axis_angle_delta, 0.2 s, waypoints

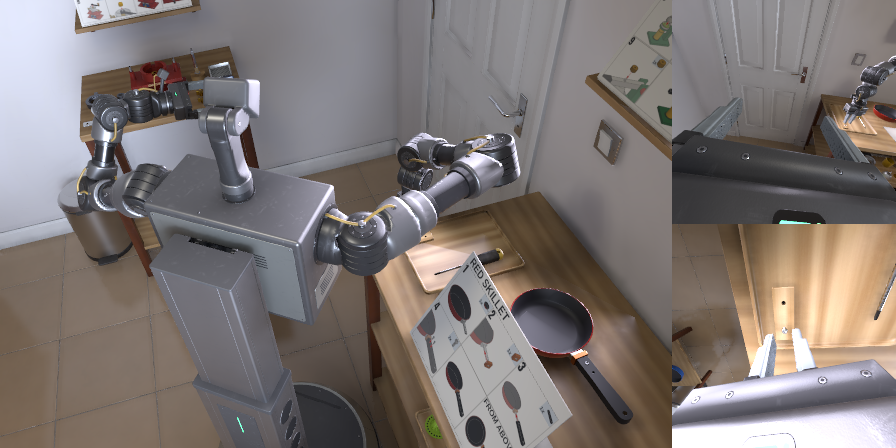R 468 -251 913, 0 0 -100, -65 -76 0, 24. L 495 349 1241, 67 -72 -15, -74 -67 -11, 110. Base. Camera -673 -568 2162, 63 31 -71, 38 -92 -7

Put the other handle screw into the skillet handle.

right position: 0.0 -0.1 -0.2; rotation: 0.49 -0.83 -0.27 0.2
left position: -0.1 0.0 0.0
base: 0.0 0.0 0.0
